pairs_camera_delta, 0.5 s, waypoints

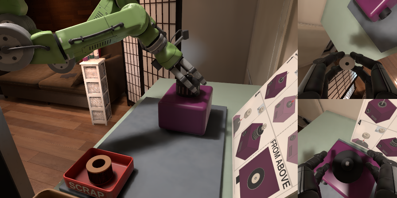R 137 -64 650, 69 59 41, 19 40 -90, 100, tips 18 -58 146, 18 58 147, -18 57 147, -18 -56 147. L 44 -210 829, 58 60 56, -69 72 -6, 11, tips 18 13 145, 18 -14 145, -18 -14 145, -18 13 145. Base. Camera 382, -4 -91 -42

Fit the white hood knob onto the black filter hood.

R: position x=-13 y=-21 z=-17 grip=-1 thumb thumb_x=+0 thumb_y=+0 thumb_z=+0 index index_x=+0 index_y=+1 index_z=+0 middle middle_x=+0 middle_y=+1 middle_z=+0 ring ring_x=+0 ring_y=-1 ring_z=+0 | L: position x=+10 y=+10 z=-26 rotation rx=-3.3 ry=-3.5 rz=+2.4 grip=-11 thumb thumb_x=+0 thumb_y=-11 thumb_z=-5 index index_x=+6 index_y=+20 index_z=-9 middle middle_x=+6 middle_y=+19 middle_z=-9 ring ring_x=+6 ring_y=-21 ring_z=-10 | base forward=+0 left=+0 turn_left=+0.0
